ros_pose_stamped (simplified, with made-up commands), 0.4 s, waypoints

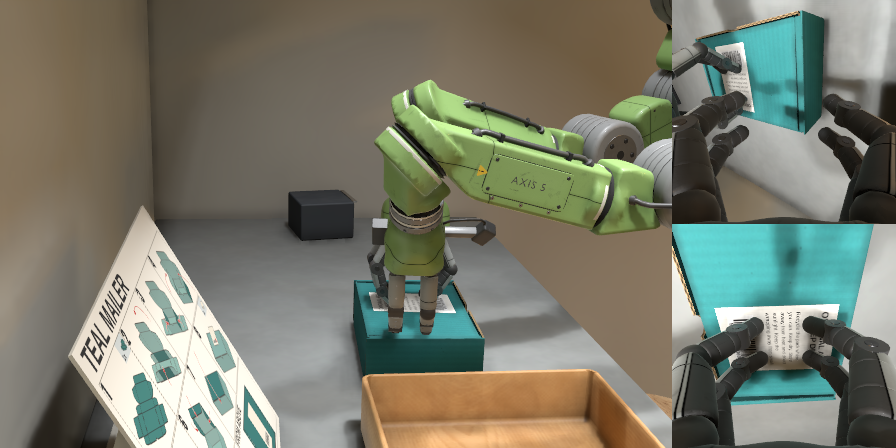R 533 -49 83, 4 0 -100, 100 -5 4, 35, tips 19 -26 146, 18 25 146, -18 26 146, -18 -24 146. L 556 94 132, -10 -55 -83, 15 81 -56, 71, tips 18 44 146, 18 -44 147, -18 -44 147, -18 44 146. Base. Camera 767 1185 517, -10 -96 -26, -99 10 2
right_pose: {position: {x: 0.5333, y: -0.0495, z: 0.0834}, orientation: {x: 0.724, y: 0.689, z: 0.014, w: 0.015}}
right_gripper: {position: 0.0345}
right_thumb: {thumb_x: 0.0185, thumb_y: -0.0256, thumb_z: 0.1459}
right_index: {index_x: 0.0184, index_y: 0.0249, index_z: 0.1461}
right_middle: {middle_x: -0.0184, middle_y: 0.0262, middle_z: 0.1460}
right_ring: {ring_x: -0.0184, ring_y: -0.0244, ring_z: 0.1457}
left_pose: {position: {x: 0.5564, y: 0.0937, z: 0.1317}, orientation: {x: -0.086, y: -0.952, z: 0.293, w: 0.026}}
left_gripper: {position: 0.0712}
left_thumb: {thumb_x: 0.0185, thumb_y: 0.0436, thumb_z: 0.1462}
left_index: {index_x: 0.0184, index_y: -0.0436, index_z: 0.1470}
left_middle: {middle_x: -0.0184, middle_y: -0.0436, middle_z: 0.1466}
left_ring: {ring_x: -0.0184, ring_y: 0.0439, ring_z: 0.1461}
base: {forward: 0.0000, left: 0.0000, turn_left: 0.000}

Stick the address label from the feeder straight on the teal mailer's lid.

right_pose: {position: {x: 0.5291, y: -0.0501, z: 0.0770}, orientation: {x: 0.725, y: 0.689, z: 0.012, w: 0.015}}
right_gripper: {position: 0.1220}
right_thumb: {thumb_x: 0.0185, thumb_y: -0.0675, thumb_z: 0.1431}
right_index: {index_x: 0.0184, index_y: 0.0692, index_z: 0.1419}
right_middle: {middle_x: -0.0184, middle_y: 0.0573, middle_z: 0.1464}
right_ring: {ring_x: -0.0184, ring_y: -0.0763, ring_z: 0.1395}
left_pose: {position: {x: 0.5568, y: 0.0936, z: 0.1315}, orientation: {x: -0.086, y: -0.952, z: 0.292, w: 0.026}}
left_gripper: {position: 0.0711}
left_thumb: {thumb_x: 0.0185, thumb_y: 0.0435, thumb_z: 0.1463}
left_index: {index_x: 0.0184, index_y: -0.0432, index_z: 0.1470}
left_middle: {middle_x: -0.0184, middle_y: -0.0432, middle_z: 0.1466}
left_ring: {ring_x: -0.0184, ring_y: 0.0443, ring_z: 0.1461}
base: {forward: 0.0001, left: 0.0000, turn_left: 0.000}
